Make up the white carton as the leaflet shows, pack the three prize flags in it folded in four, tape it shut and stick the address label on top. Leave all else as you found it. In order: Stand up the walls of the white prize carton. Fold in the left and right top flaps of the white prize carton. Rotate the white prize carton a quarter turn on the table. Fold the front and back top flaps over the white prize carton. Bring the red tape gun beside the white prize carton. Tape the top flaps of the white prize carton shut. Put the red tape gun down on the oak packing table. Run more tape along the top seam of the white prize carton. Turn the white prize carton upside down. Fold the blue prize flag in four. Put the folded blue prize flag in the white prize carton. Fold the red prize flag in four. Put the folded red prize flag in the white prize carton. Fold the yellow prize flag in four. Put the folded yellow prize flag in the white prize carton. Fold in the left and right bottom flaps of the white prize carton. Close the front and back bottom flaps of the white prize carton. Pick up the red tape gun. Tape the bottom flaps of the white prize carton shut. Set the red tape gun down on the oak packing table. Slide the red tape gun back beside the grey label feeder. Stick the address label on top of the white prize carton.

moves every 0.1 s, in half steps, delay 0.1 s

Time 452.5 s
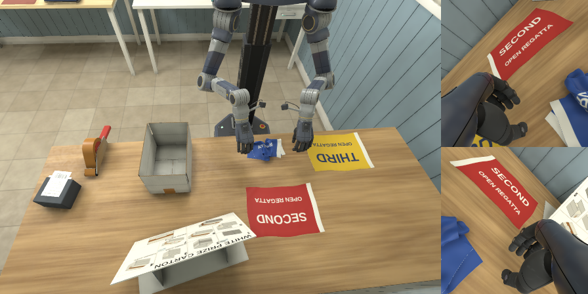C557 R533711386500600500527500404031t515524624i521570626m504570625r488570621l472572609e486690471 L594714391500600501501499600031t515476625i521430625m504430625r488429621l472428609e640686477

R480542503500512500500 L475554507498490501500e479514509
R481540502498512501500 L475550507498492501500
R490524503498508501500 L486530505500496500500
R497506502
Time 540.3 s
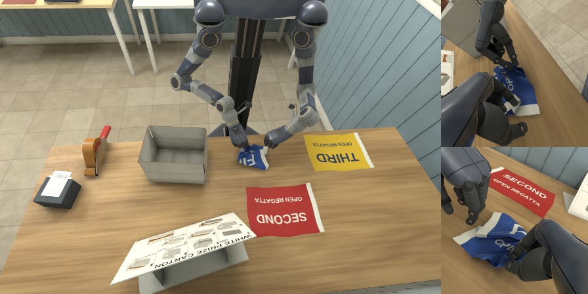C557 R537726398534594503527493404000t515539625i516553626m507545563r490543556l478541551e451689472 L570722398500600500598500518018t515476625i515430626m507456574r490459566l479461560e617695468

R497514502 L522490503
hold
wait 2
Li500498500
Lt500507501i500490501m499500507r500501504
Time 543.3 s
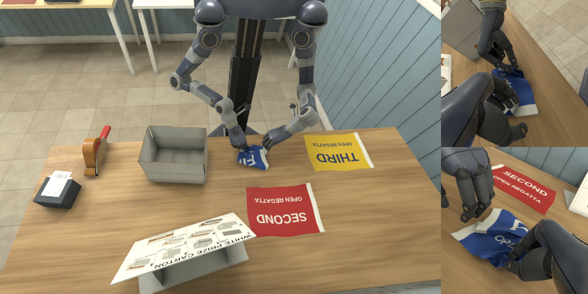C557 R536729398534594503527493404000t515539625i516553626m507545563r490543556l478541551e450689472 L567723399500600500599500512035t515478624i521428625m504428625r488427622l472426609e617695467

L458520507
L465522504
L481512502
Li500501500
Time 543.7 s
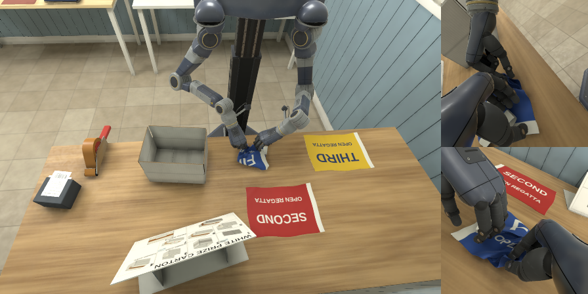C557 R536729398534594503527493404000t515539625i516553626m507545563r490543556l478541551e450689472 L559727400500600501599500510035t515478624i521427625m504428625r488427622l472426609e616695466

hold
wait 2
L500510503
L500522503
L500528503
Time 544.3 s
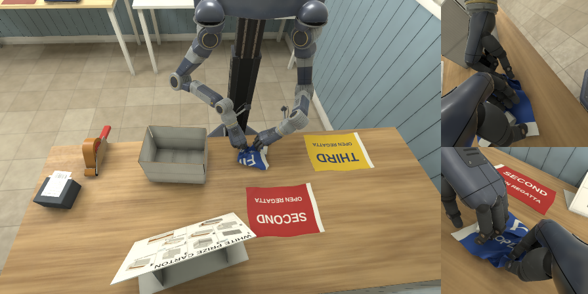C557 R536729398534594503527493404000t515539625i516553626m507545563r490543556l478541551e450689472 L559728400500600500599500510035t515478624i521428625m504428625r488427622l472426609e615696467

L501526502
L501514502
hold
hold
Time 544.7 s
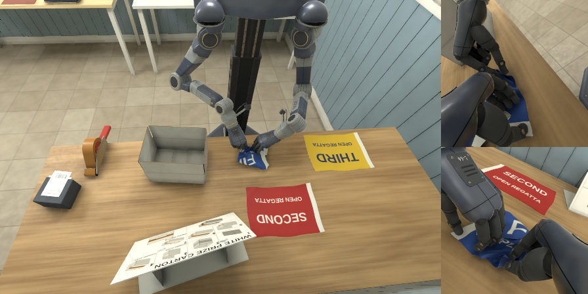C557 R536729398534594503527493404000t515539625i516553626m507545563r490543556l478541551e450689472 L559733400500600500599500511035t515478624i521428625m504428625r488427622l472426609e613696469

hold
L500500503
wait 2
L501502502t500496500i500504500m500505500r500506500l500505500
hold
L501500502t500496500i500505500m500505500r500506500l501505500
Lt500496500i500505500m500505500r500506499l501505500
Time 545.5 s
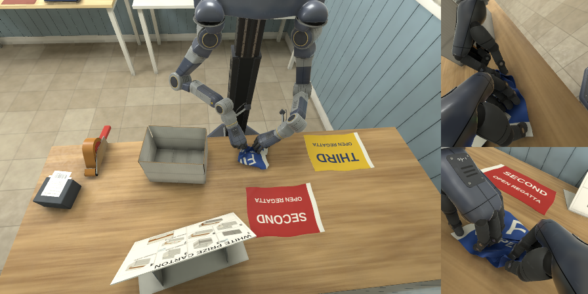C557 R536729398534594503527493404000t515539625i516553626m507545563r490543556l478541551e450689472 L559733400500600500599500510029t515475624i521431625m504431625r488432622l472430609e613696469

Lr500506499l500505500
Lt500496500i500505500m500505500r500506500l500505500
Lt500496500i500505500m500505500r500505500l500505500
Lt500496500i500505500m500505500r500505500l500505500
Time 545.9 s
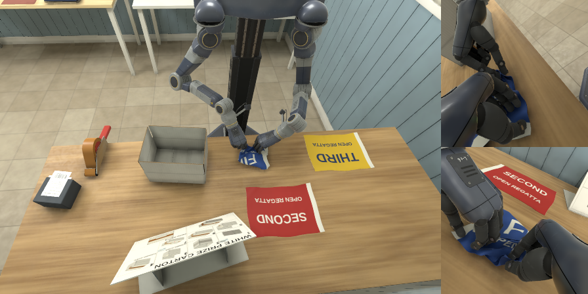C557 R536729398534594503527493404000t515539625i516553626m507545563r490543556l478541551e450689472 L559733400500600500599500510020t515471624i521436625m504436625r488438622l472436609e613696469

L501502502t500496500i500505500m500505500r500506500l500505500
Lt500496500i500505500m500505500r500505500l500505500
Lt499496500i500505500m500505500r500506500l500505500
L501500502t499496500i500506500m500505500r500506500l500505500
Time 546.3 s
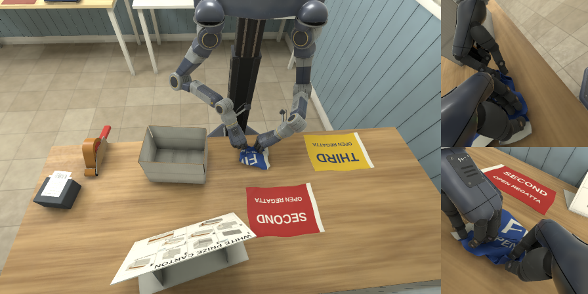C557 R536729398534594503527493404000t515539625i516553626m507545563r490543556l478541551e450689472 L559733400500600500599500510009t516466624i521443626m504442625r487445622l472442609e613696469

Lt500495500i500506500m500505500r500506500l500505500
Lt500495500i500507499m500505500r500505499l500505500
Lt500495500i500506498m500505500l501504500
Lt500494500m500506500
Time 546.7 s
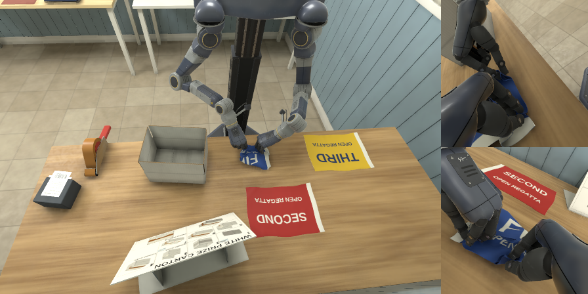C557 R536729398534594503527493404000t515539625i516553626m507545563r490543556l478541551e450689472 L559733400500600500599500510000t515462625i521448626m504448626r487452622l472448609e613696469

Lt500492499
Lt501493498m500502499
Lt502487495i499508497m501504497
L501502502t502482493i499511496m501506496
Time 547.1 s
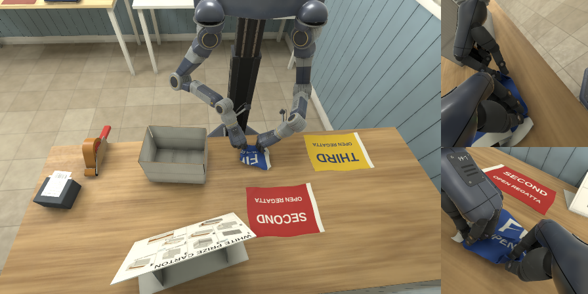C557 R536729398534594503527493404000t515539625i516553626m507545563r490543556l478541551e450689472 L559732400500600500599500510000t514461626i521449626m503450627r487453621l473451609e613696469

Lt503482493m501506497
hold
hold
hold
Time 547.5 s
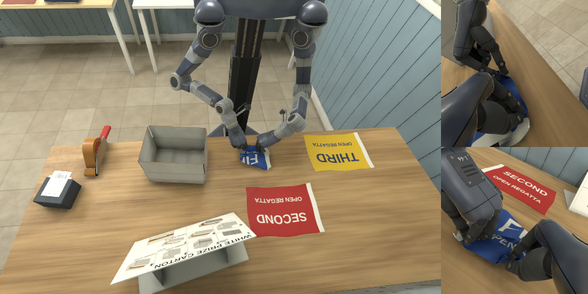C557 R536729398534594503527493404000t515539625i516553626m507545563r490543556l478541551e450689472 L559733400500600500599500511000t514460625i522450626m504450626r487453621l473451609e613696469

hold
R501478502 L501478502
R503456500 L501454502
R506450495498498501500 L500444500
R510454490500496503500 L503446498
